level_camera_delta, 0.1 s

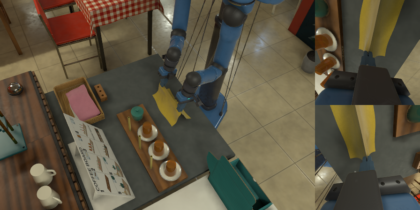R 67 1237 1061, -22 97 -11, -86 -24 -45, 2. L 157 1236 887, -21 97 -10, 86 24 45, 2. Base. Camera 2130, 2 81 59, 100 -3 0

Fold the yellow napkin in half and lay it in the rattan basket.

R495481499496500507498 L496482498496500507498 B500500500
